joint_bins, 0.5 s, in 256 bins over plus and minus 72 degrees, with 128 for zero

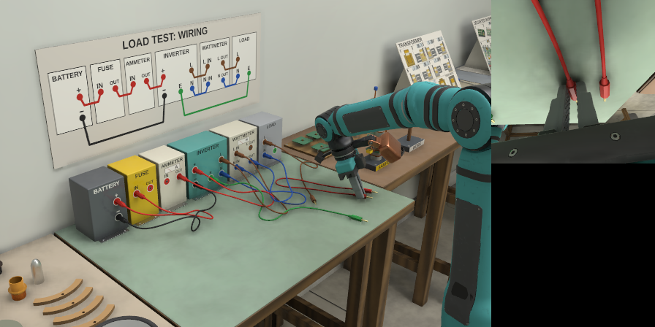R joints 40 2 113 -18 83 139, 419 -388 15, -42 -5 -91, 10 -99 0, 11. Camera 106 1005 742, 40 -82 -42, -90 -44 0

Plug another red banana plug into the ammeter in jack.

117 112 127 122 132 91 0
